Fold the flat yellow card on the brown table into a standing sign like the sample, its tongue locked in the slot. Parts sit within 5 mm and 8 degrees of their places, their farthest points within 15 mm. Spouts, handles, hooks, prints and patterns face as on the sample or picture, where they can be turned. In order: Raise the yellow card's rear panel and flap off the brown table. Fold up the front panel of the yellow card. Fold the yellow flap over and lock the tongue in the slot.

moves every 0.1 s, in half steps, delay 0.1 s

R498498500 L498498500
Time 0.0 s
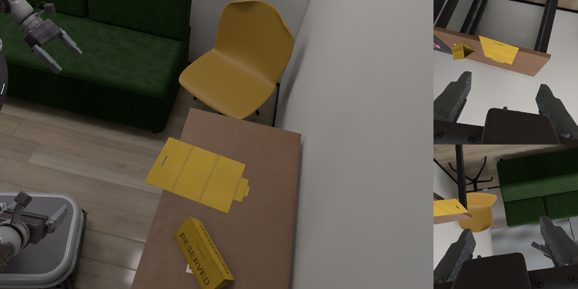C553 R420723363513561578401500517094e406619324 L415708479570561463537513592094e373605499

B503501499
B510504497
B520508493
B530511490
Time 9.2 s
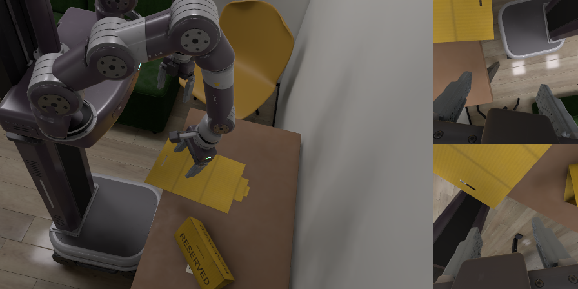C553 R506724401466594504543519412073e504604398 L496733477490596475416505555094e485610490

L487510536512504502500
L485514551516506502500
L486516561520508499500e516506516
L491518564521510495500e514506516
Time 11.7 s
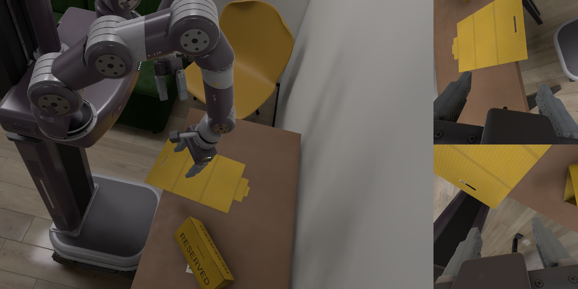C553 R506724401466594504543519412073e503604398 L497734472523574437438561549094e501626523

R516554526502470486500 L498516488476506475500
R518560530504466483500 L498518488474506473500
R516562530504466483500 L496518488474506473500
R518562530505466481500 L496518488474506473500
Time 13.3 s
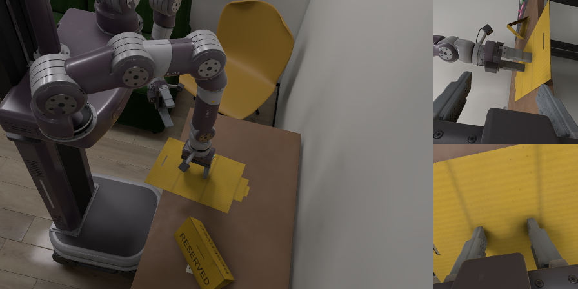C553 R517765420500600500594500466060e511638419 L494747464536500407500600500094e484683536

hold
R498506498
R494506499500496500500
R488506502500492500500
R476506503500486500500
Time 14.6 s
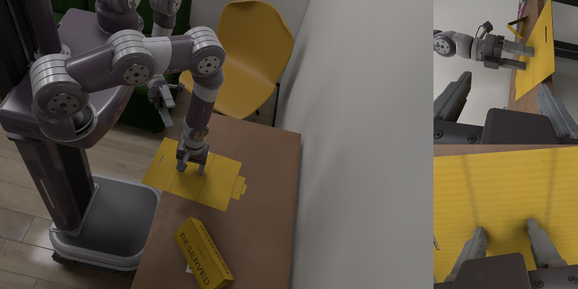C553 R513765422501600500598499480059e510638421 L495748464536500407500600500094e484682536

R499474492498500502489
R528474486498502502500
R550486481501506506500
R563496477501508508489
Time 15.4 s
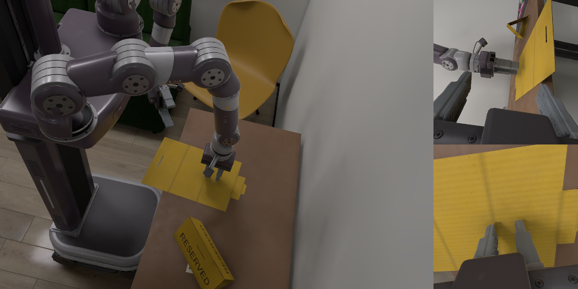C553 R533761414494600500596506474027e514637411 L495748464536500407499600500094e484682536

R583500472499506490500
R571504476499506492497
R550514483499504494500
R527520488
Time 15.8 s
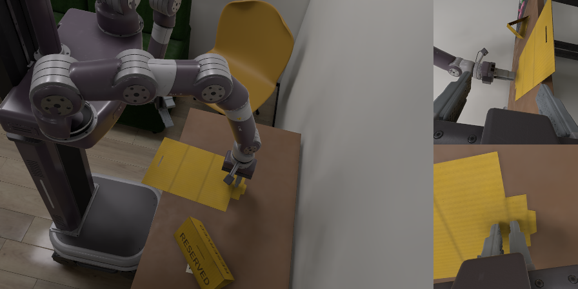C553 R549762409498600500595502469014e516643405 L495748464536500407500600500094e483682536

R509522495
R500518500
R496508501
hold
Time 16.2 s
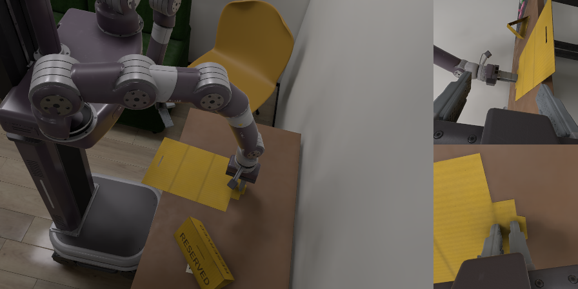C553 R552765408500600500595500469014e516649404 L494748464536500407500600500094e483682536

hold
R490508501 L501520492500504498484
R484506504 L504544485500508498460
R469506510 L505568475500512500462
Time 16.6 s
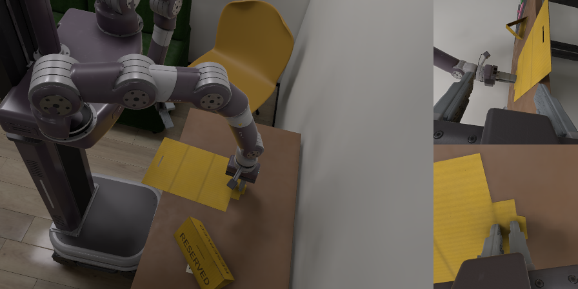C553 R552765408500600499595499469014e516648404 L495751463534499406500600499073e484684535

R457508512 L504578469502514500474
R459508510 L495564454502510500500
R469508506 L490538441502504500491
R478508503 L485518439
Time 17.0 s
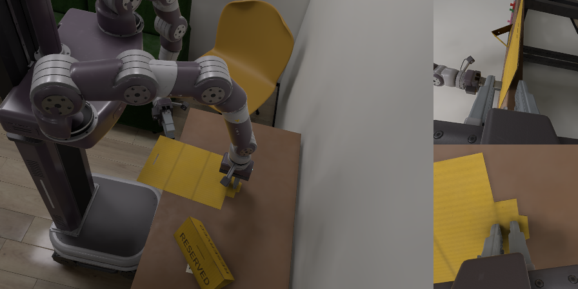C553 R547765410501600499595499469014e515645406 L496765455526499403501600499023e489697522

L487506449502500502500
L492502471
hold
hold
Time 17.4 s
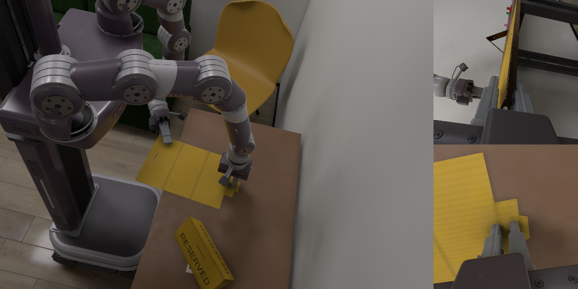C553 R546765411501600500595499469014e515645407 L494766447525500403500600500023e492700512

hold
L498498498502500500478
L498498498
hold
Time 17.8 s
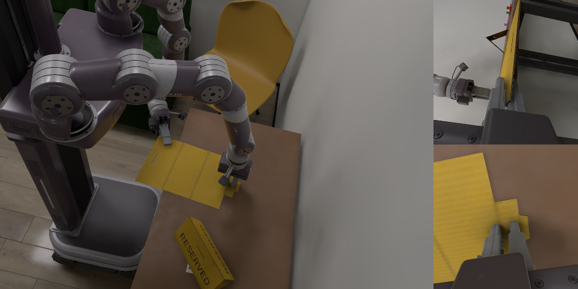C553 R546765411501600500595499469014e515645407 L494766447526500403500600500005e492700512

hold
hold
L498502498500500502500
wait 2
R488506500 L500486498504500514500
L502470498508500525500
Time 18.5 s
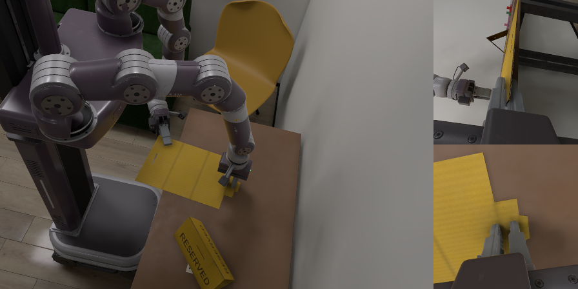C553 R546765411501600500595499469014e515645407 L494766447526500403500600500005e493700512

L506456497510500531500
L510450497511500533500
L513450494511500535500
L517452493511500535500
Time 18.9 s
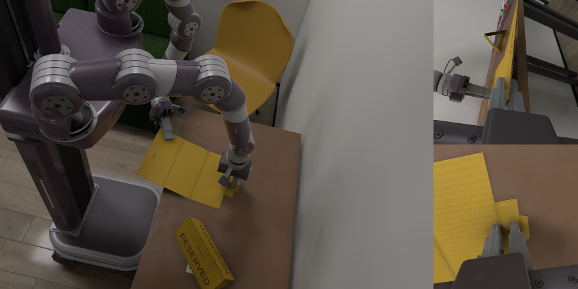C553 R546765411501600500595499469014e515645407 L495757446524514404477597508005e500687515

L519454493511500535500
L523456493511500535500
L525456490511500535500
L529458490511500535500
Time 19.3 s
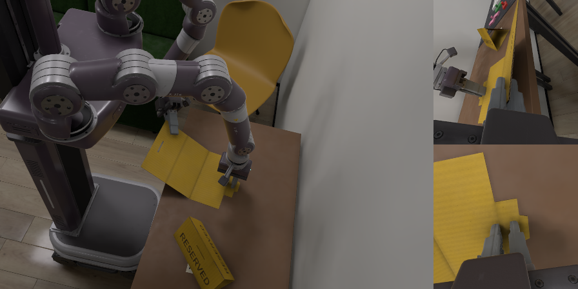C553 R546765411501600500595499469014e515645407 L499747445519528406452586516005e511670511

L531462490511500533500
R490506499500500500500 L535462487511500533500
L536466487511500535500
L538468486511500535500
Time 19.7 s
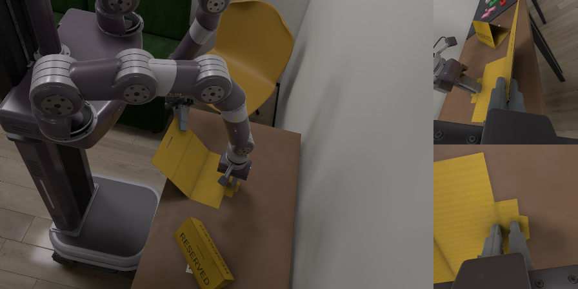C553 R546765411501600500595499469014e515645407 L506739443510540409432569523005e519653502

L540472486511500535500
L542474484511500535500
L546478483511500535500
L546482483511500535500
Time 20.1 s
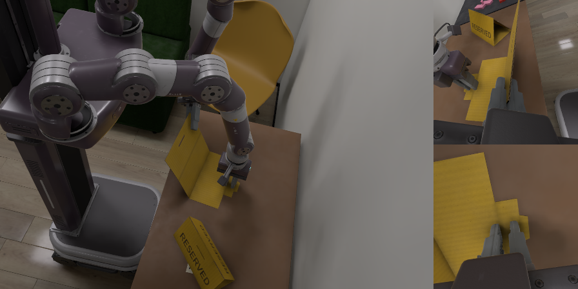C553 R546765411501600500595499469014e515645407 L514733440498549413416547528005e523638493

L548486483511500535500
L548490483511500535500
L550494483511498535500
L548498483509498535500
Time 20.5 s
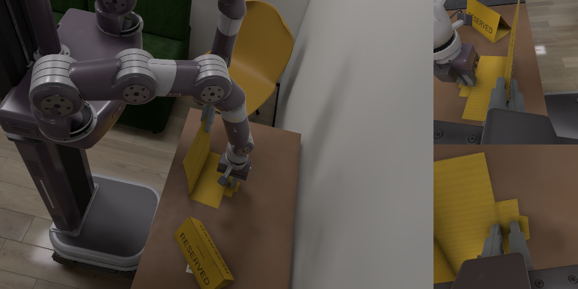C553 R545765411501600500595499469014e515645407 L524730437484554417407521532005e526631486

R492506499 L544502486508498531500
L537504489508498527500
L521504493505498518500
L508502499
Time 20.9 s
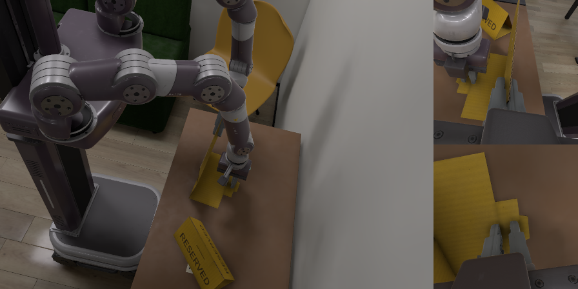C553 R545765411501600500595499469014e515645407 L533730434472555421405498532005e529632482

hold
hold
L479498509501498508500
L458498516504498516500
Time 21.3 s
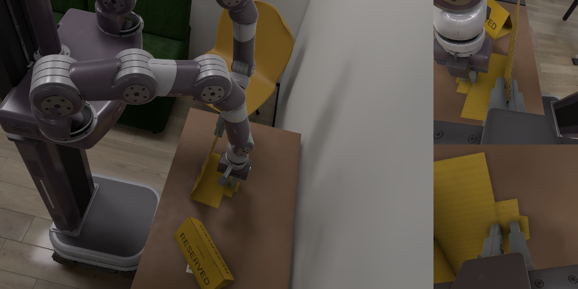C553 R545765411501600500595499469014e515645407 L533730434471555422405497532005e529633481

L442508520506498525500
L437520523508498531500
R496500499 L440536521509498533500
R499488496500500502512 L448548518509498533500
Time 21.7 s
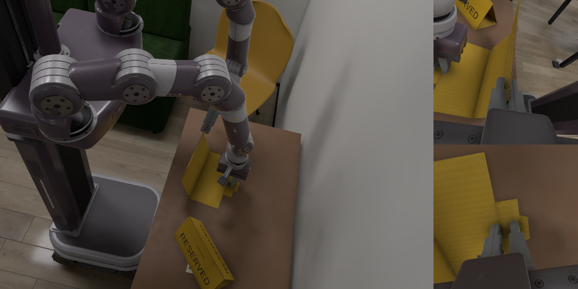C553 R545765411501600500595499469014e515645407 L521733438461554425408477531005e529633482

R501450496503500508500 L463558511509498533500
R504408497504500512520 L477568505508498531500
R500388500504498516500 L486572502510500525500
R490388503507498517514 L492570501509500519500
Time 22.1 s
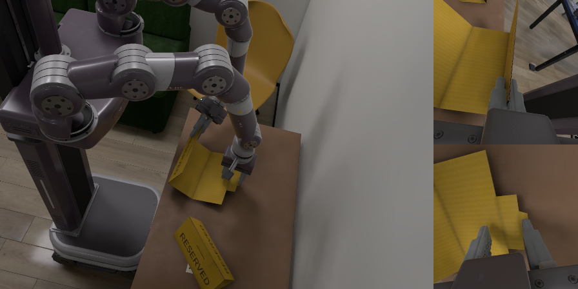C553 R546752410495600501595505469046e515637405 L514746440449547428416453528005e531648483

R482400505507500517500 L496554501
R479418505504500516500 L498536500502498502500
R484452504 L498518498
R492482503501500504500
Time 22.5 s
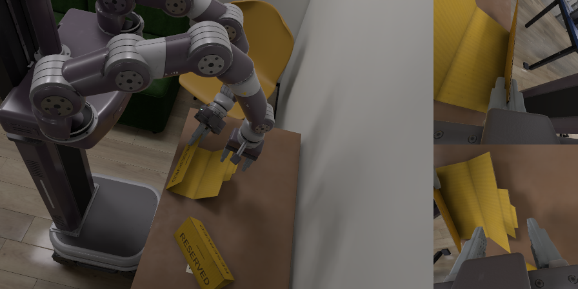C553 R543733411485599505594516470060e512621404 L514755440446546429420447527005e530662483

hold
R498498500
hold
R498500500500500500486 L496504501498500498500
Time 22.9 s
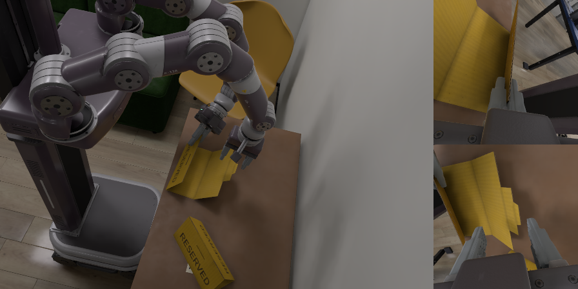C553 R543732411484599505594517469060e511620404 L514756440446546430420446526005e530662482

R506512499503500504500
R512524498503500506483
R514534498503500506500
R510538499503500506493
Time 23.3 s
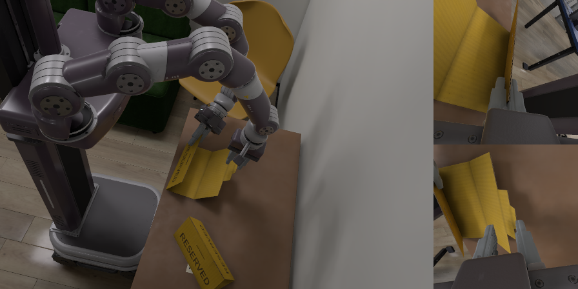C553 R545736411481598506593520470029e513624403 L514756440446546429420446526005e530662483

R504532499
R498522502
R496512503
R496504501500500500500
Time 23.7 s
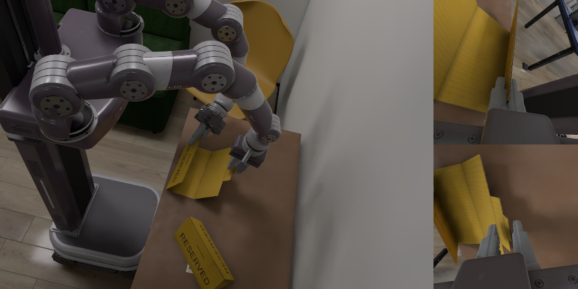C553 R546743411478597507593523470022e515632403 L514756440446546429420446526005e530662483

hold
hold
R498498498500500500478
hold
R498498500
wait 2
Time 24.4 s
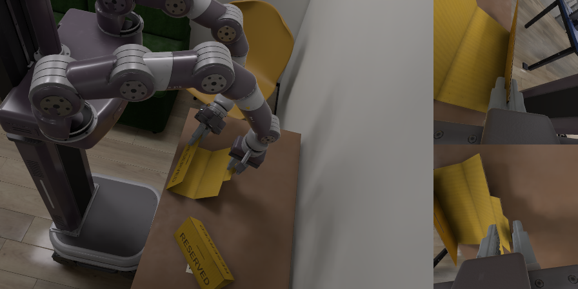C553 R546743411478597507593523470022e515633403 L514756440446546429420446526005e530662483

hold
hold
R504502497497500496500 L496498499
R510508497497500490500 L498490498
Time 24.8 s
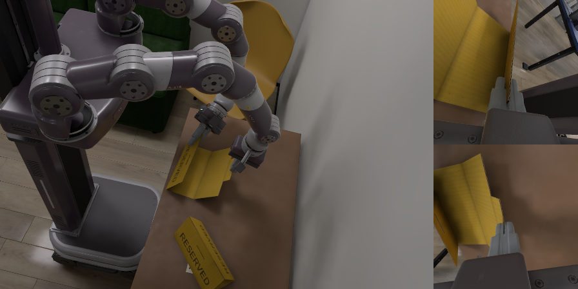C553 R545743411478597507592523470000e515633403 L514756440446546429420446526005e530662483

R517520493493500483500 L498480498
R521530491493500477500 L500472498
R521538491490500475500 L502470498
R517540492490500473500 L504470497
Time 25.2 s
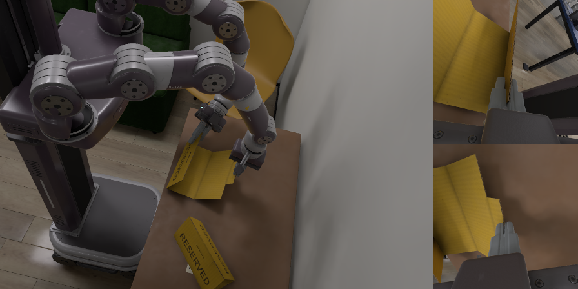C553 R549747410489599504594512469000e515634404 L514752440447546429419447527005e531658483

R513542494490500473500 L504472497
R511542494490500473500 L507472495
R509542495490500475500 L509472495
R506540497490500475500 L509474495
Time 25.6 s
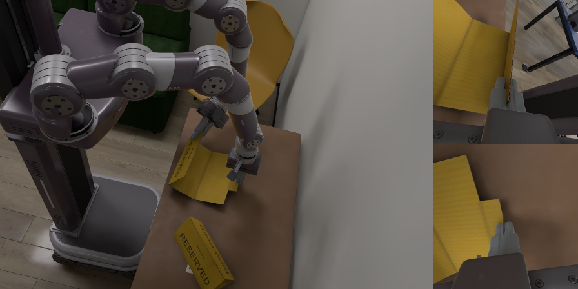C553 R553757409508600497595491469000e515638406 L516746440447546429419447527005e531653482

R502532500493500481500 L507482495
R498520502496500488515 L504488497
R498508500497502494500
hold
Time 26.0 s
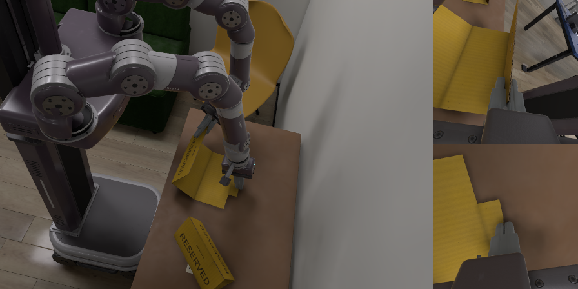C553 R554764409522597494593477471012e513644408 L518742439446546429419447527005e531649482

hold
R496500501
R490500501
R484500504
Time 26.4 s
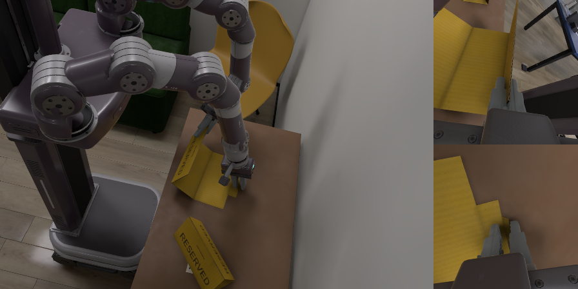C553 R554764409522597493592476470015e512645408 L518742439446546429419447527005e531649482

R479502505
R475502506500500500500
R479502505500500502500
R480500505501500504500
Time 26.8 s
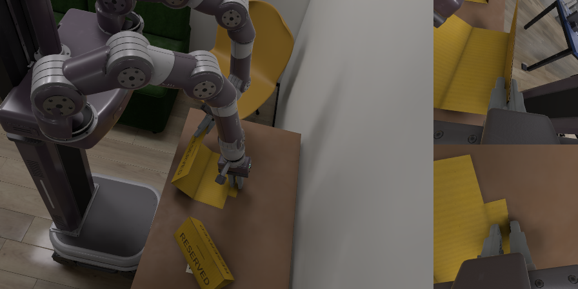C553 R551764410523597492592476470015e510645409 L518742439446547430420447527005e531649482

R486502502503500510500
R490502499506500515500
R492502497507500519500
R490504497507500521500
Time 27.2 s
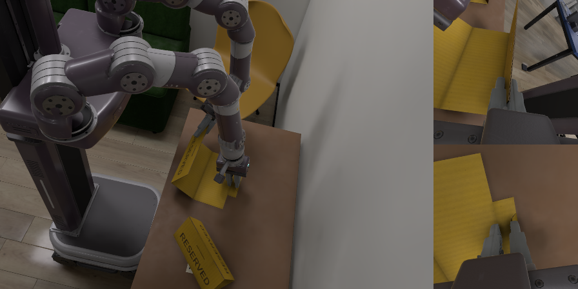C553 R549764410517598494594482470015e514643409 L518742439446546429419447527005e531649482

R490506499510500525500
R492504501509500521500
hold
R498492500
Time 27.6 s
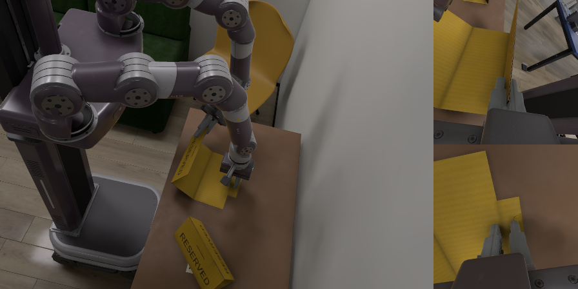C553 R548765410501600500595499469015e516645407 L518742439446546430419447527005e532649482

R502476500
R516468496500500498500
R529472488497500494500
R538480484497500490500
